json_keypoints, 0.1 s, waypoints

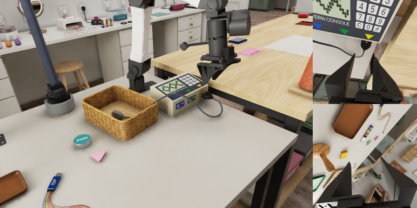R 291 -324 126, 78 16 -61, 28 78 56, 75. L 338 419 102, 16 1 -99, -5 100 0, 48. Camera 844 -187 448, -70 52 -49, 61 79 -4
{"right": {"points": [197.8, -343.4, 198.8, 277.8, -361.4, 99.2, 304.0, -287.0, 152.1]}, "left": {"points": [319.2, 417.9, 220.4, 336.4, 453.1, 102.0, 339.9, 385.1, 101.9]}}

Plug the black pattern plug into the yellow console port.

{"right": {"points": [197.8, -343.4, 198.8, 277.8, -361.4, 99.2, 304.0, -287.0, 152.0]}, "left": {"points": [319.9, 417.7, 227.7, 336.5, 453.2, 109.3, 340.3, 385.2, 109.0]}}
